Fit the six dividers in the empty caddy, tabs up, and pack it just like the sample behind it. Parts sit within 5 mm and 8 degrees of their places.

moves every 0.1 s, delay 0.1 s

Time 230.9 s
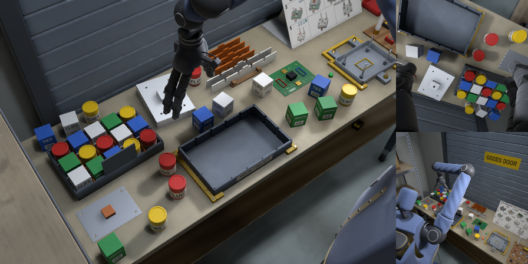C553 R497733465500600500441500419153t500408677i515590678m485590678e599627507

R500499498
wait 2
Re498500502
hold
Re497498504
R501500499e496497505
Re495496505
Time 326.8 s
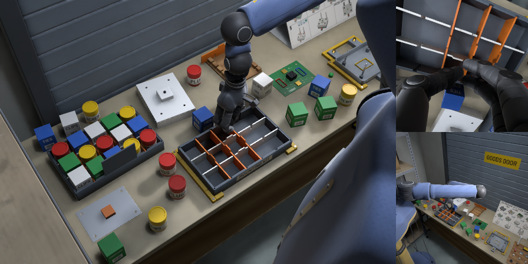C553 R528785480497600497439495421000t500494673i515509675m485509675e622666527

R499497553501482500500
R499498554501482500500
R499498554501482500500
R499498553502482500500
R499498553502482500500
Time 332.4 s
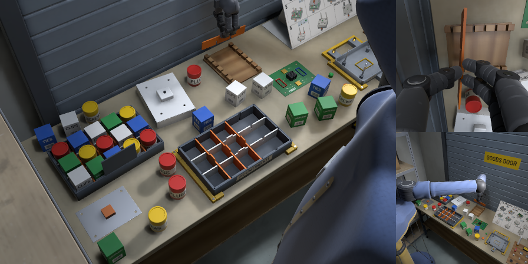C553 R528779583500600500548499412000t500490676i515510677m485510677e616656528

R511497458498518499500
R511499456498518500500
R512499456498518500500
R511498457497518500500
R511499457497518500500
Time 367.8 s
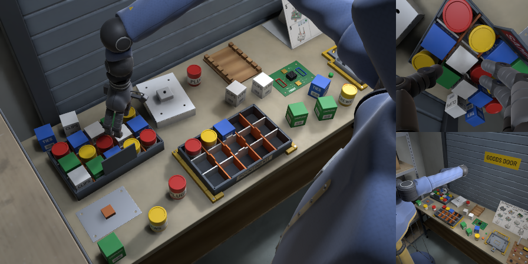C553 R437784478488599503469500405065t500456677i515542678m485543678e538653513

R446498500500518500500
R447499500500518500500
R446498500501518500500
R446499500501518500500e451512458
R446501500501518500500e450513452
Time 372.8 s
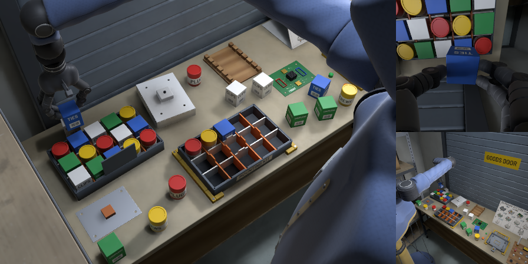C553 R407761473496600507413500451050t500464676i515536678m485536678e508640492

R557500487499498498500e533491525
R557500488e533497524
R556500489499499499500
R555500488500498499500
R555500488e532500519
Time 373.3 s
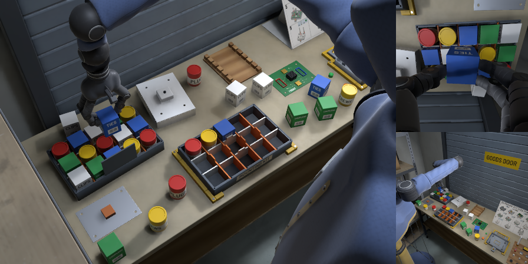C553 R437761467495600506415499448050t500464676i515536678m485536678e528634506

R556500487499499498500e531500517
R556500488499498498500e533501517
R555500488e533503516
R555500488500498499500e535503516
R555500488e535502515
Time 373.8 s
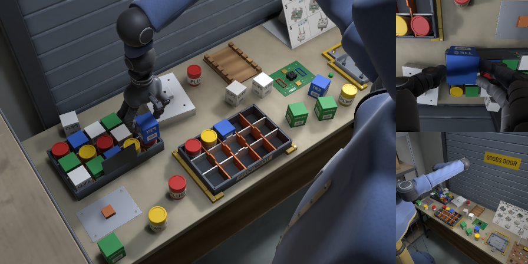C553 R467761461496600506416500445050t500464676i515536678m485536678e546633516

R555501488500499499500e532503512
R554505488500498499500e531506511
R552510488e531511511
R547516490e527515509
R539522491500499499500e522518508
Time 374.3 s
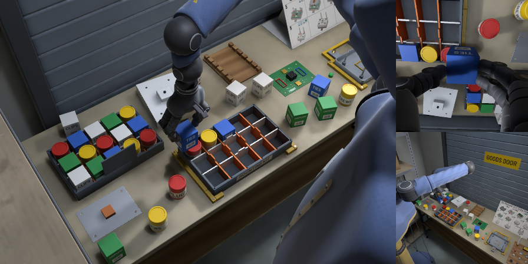C553 R495764456496600506418500443050t500464676i515536678m485536678e564635523

R529524493e514518505
R520524495e511521504
R512519496500500499500e512523504
R507513497e509520503
R503506498e506510502
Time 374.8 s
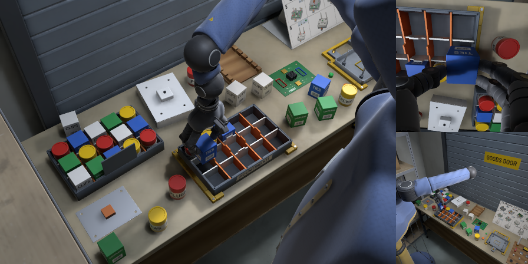C553 R507776453496600506419501442050t500464676i515536678m485536678e570645525

Re504503501
R500500498
hold
hold
R500506500499500501500
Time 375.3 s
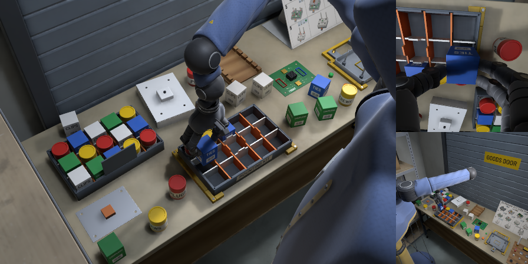C553 R508778453497600506419501442050t500464676i515536678m485536678e570648525

R500513500
R500517500500500501500
R500518499
R500519499
R500519499e502511501
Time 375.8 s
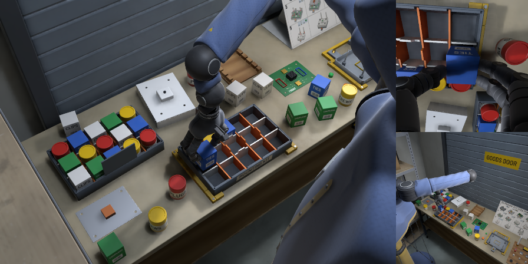C553 R508787454496600506419500442050t500464676i515536678m485536678e571653525

R500520498e502512501
R500520498e501513500
R501515498
R501509499
R500503499
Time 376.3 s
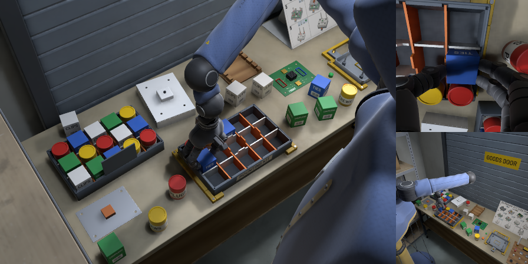C553 R508797454496600506419500442050t500464676i515536678m485536678e569659525

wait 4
Rt500507499i500494499m500494499
R501498498t500502500i500498500m500498500
Rt500499500i500501500m500501500
R500498499t500498500i500502500m500502500
R500498499t500497500i500503500m500503500
Rt500496500i500504500m500504500
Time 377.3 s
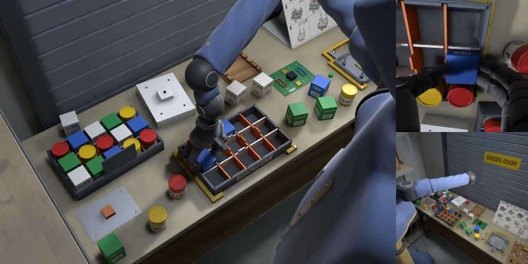C553 R508797454495600506419499442054t500461677i515537678m485537678e569660525

Rt500495500i500506500m500505500
R500498498
R500495498t500497500m500503500
R500491498
R499486497
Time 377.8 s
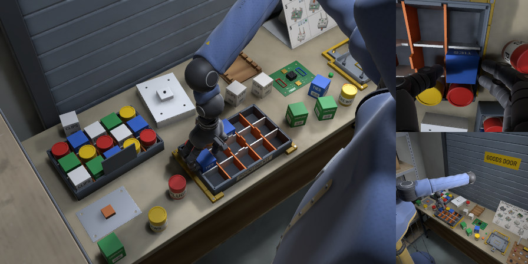C553 R508797454495600506419499442064t500456677i515543678m485542678e569660525

R497481493t500497500i500503500m500504500
R492478487499500500500t500497500
R487478480499500499500e480486496
R482481473
R477486466499500498500
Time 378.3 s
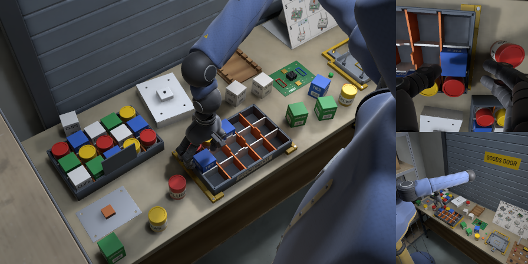C553 R504787449495600504419499442071t500453677i515546678m485546678e564654524

R474492460
R472496457499500499500e450502479
R472499456499500499500e450502477
R471501456499500499500e453505476
R471503457499500499500
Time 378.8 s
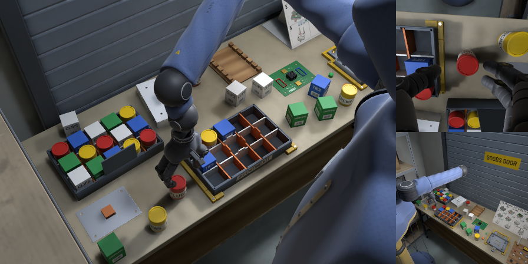C553 R490784428498600503419500442071t500453677i515546678m485546678e537654513

R473507459499499499500
R477511464
R480513469498500500500e475515479
R485513477e483511485
R490512484499500500500e489510490
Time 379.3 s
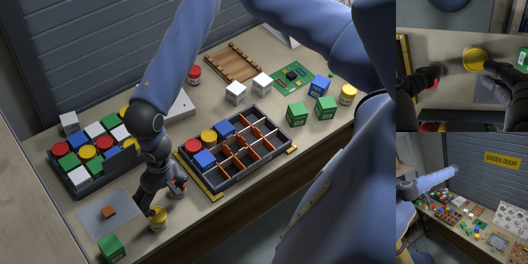C553 R476789408500600501419501442071t500453677i515546678m485546678e515660498

R495509490e496510496
R498506494
hold
hold
Rt500501500i500499500m500499500
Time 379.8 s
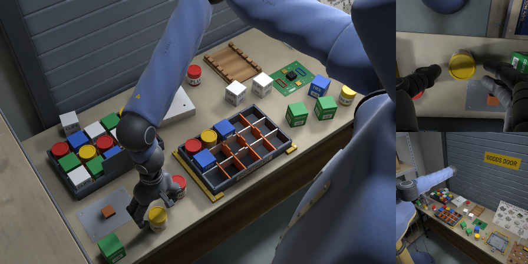C553 R473794403500600500419500442071t500453677i515546678m485546678e511664494

R500500499t500502500
R500502499t500505500i500496500m500496500
R501504499t500502500i500498500m500498500
R501504499t500506499i500495499m500495499
R500504499t500499500i500499500m500499500
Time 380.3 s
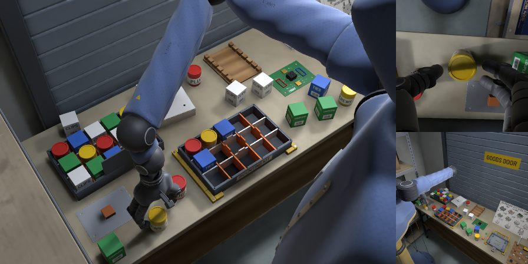C553 R473795404500600500419500442066t500456677i515543678m485544678e511665494

R500504499t500499500
R501504498
R501504498t500501500i500499500m500499500
R501504499t500509500i500491500m500491500
R500504499t500512500i500488500m500488500
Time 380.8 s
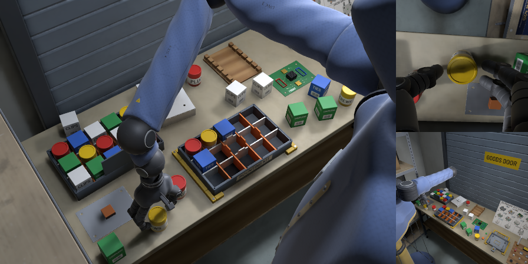C553 R473798403500600500419500442063t500457676i515542678m485542678e511667494

R500502499t500511500i500489500m500488500
Rt500502500i500499500m500499500
Rt500504499i500497499m500499499
Rt500508497i500494498m500496498
hold
Rt500510498i500491498m500492499
hold
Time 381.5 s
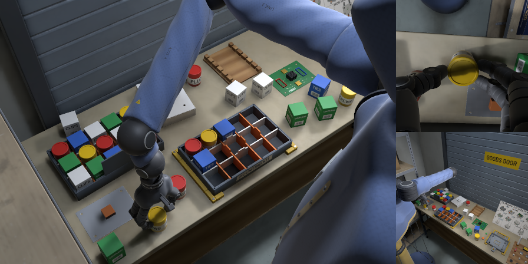C553 R473799404500600500419500442047t500465676i515535678m485534677e511668494

R501497499
R500494499
R500486498
R500476498
R502466499e503475506
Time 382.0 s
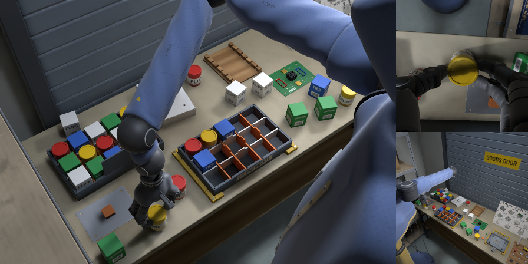C553 R473795404500600500419500442047t500465676i515534678m485534678e511666494

R504460500
R508459505
R514464510
R523473518
R531483524e534486525
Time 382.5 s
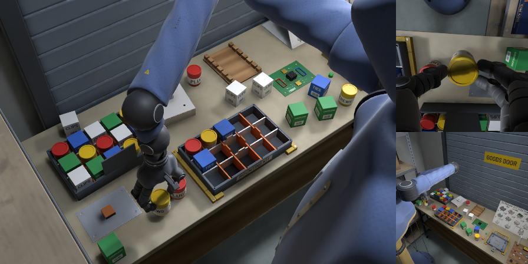C553 R478776407499600500419499442047t500465676i515534678m485534678e516652499

R537490529e540490527
R541496531e548497530
R543499533e553501530
R543501533e557502529
R541503532e557502526
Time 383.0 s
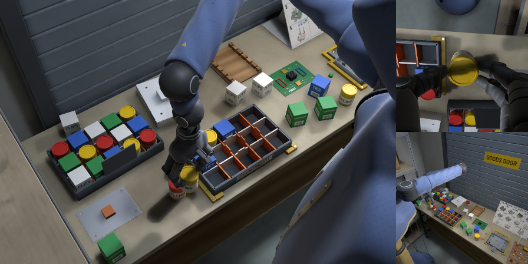C553 R499773425500600500419500442047t500465676i515534678m485534678e539648514

R538505529e555503522
R531506524
R524506519
R516506512
R509505506
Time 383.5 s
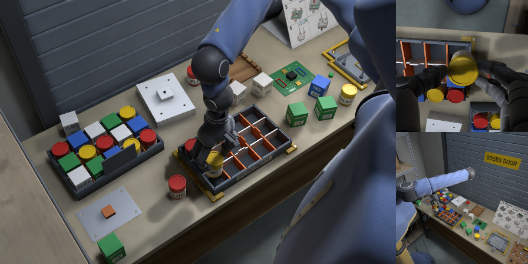C553 R516777439500600500419500442047t500465676i515534678m485534678e565650524

R504502502
hold
R501499498
hold
hold
hold
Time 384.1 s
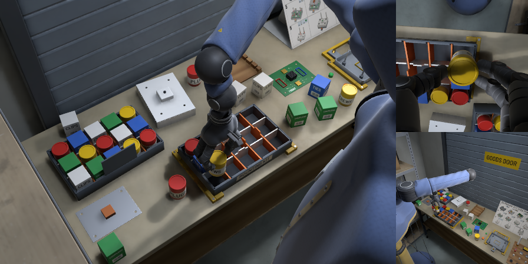C553 R518778440500600500419500442047t500465676i515534678m485534678e569652525

R500505498
R500513498501500501500
R500518499
R500519499e503511501
R501519499
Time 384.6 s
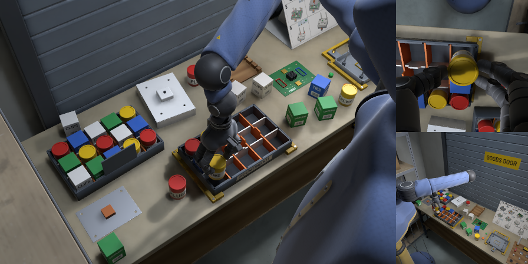C553 R517785440500600501419500442047t500465676i515534678m485534678e568655525

R500519499
R501521499
R500520499
R500515498
R500509498
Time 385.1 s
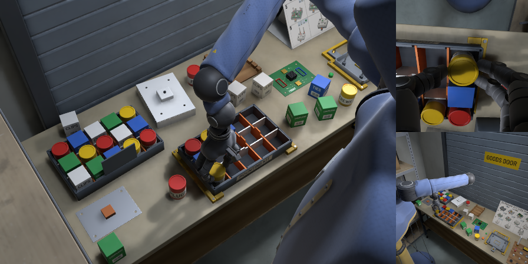C553 R517796441500600501419500442047t500465676i515534678m485534678e567663524

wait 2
R500499499
hold
Rt500507498i500494499m500495499
R500498498t500502500i500498500m500498500
Rt500499500i500501500m500501500
Rt500498500i500502500m500502500
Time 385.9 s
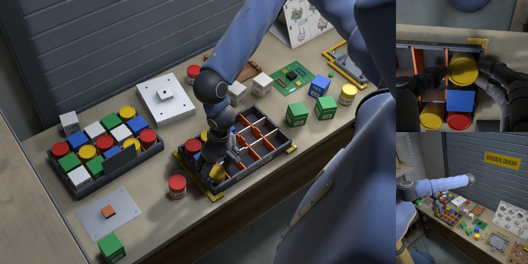C553 R517798441499600501419500442047t500465676i515535678m485534678e567665524

Rt500497500i500503500m500503500
R501498499t500496500i500504500m500504500
Rt500493500i500507500m500507500
hold
hold
R500495498t500498500
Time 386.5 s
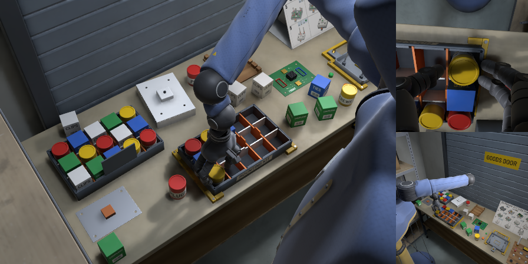C553 R518798441499600501419500442063t500457677i515543678m485542678e568665524

R499491498
R497484498e501489501
R494479496t500496500i500503500m500504500e497484501
R485476493
R475477490
